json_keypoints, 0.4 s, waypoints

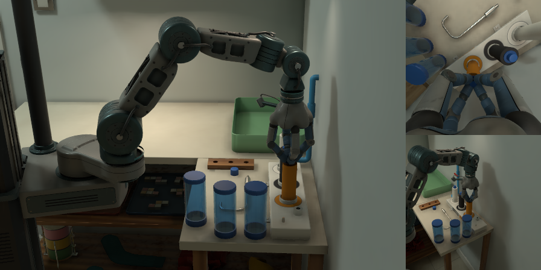R 606 -155 170, 1 -1 -100, 99 -11 1, 10, tips 0 -15 156, 14 0 156, 0 14 155, -14 0 156. Base. Camera 150 -1413 812, 16 90 -40, 98 -18 -3
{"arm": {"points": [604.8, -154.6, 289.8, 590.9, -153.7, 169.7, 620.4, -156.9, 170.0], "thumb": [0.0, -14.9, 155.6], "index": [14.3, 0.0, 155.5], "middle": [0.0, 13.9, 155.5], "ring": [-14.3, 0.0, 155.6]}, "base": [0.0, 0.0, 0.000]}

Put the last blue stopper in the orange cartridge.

{"arm": {"points": [605.2, -155.5, 273.9, 595.4, -155.0, 153.8, 615.3, -157.1, 153.9], "thumb": [0.0, -2.4, 148.9], "index": [-7.2, 0.0, 141.9], "middle": [0.0, -6.6, 142.8], "ring": [7.2, 0.0, 142.0]}}
